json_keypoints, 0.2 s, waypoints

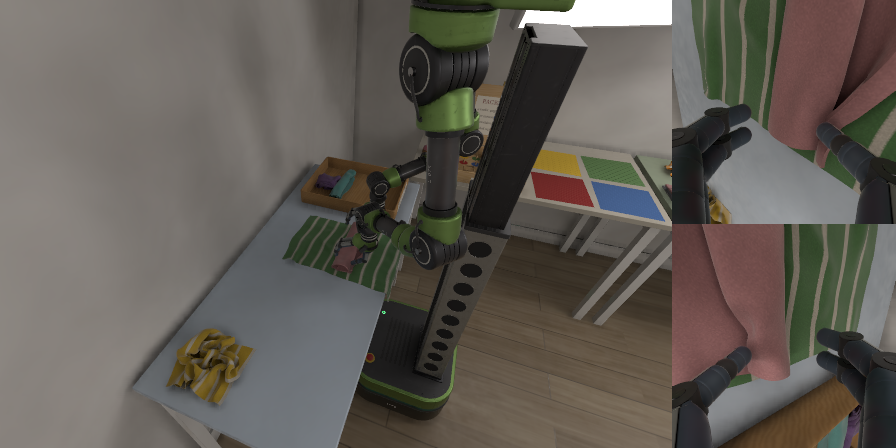R 322 -103 856, 59 6 -81, 80 9 59, 59, tips 0 -38 146, 12 37 147, -12 37 146. L 302 82 856, 59 6 -81, -80 -9 -59, 59, tips 0 39 146, 12 -37 147, -12 -37 147. Base. Camera 38 882 1760, 27 -70 -66, -94 -35 0
{"right": {"points": [251.5, -110.3, 953.1, 290.2, -106.0, 833.0, 353.3, -99.3, 879.2], "thumb": [0.0, -38.4, 145.6], "index": [11.5, 37.3, 146.7], "middle": [-11.5, 37.2, 146.4]}, "left": {"points": [231.7, 74.7, 953.4, 270.3, 78.3, 833.2, 333.6, 85.1, 879.4], "thumb": [0.0, 38.6, 145.5], "index": [11.5, -37.4, 146.8], "middle": [-11.5, -37.1, 146.6]}, "base": [0.0, 0.0, 0.000]}

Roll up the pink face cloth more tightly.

{"right": {"points": [275.6, -109.7, 962.5, 314.2, -104.8, 842.3, 377.6, -97.8, 888.8], "thumb": [0.0, -39.0, 144.9], "index": [11.5, 37.9, 146.2], "middle": [-11.5, 38.2, 146.5]}, "left": {"points": [261.7, 77.3, 962.2, 300.2, 79.9, 841.9, 363.7, 85.0, 888.2], "thumb": [0.0, 38.5, 145.5], "index": [11.5, -38.4, 146.9], "middle": [-11.5, -37.2, 146.1]}, "base": [0.1, -0.5, 0.000]}
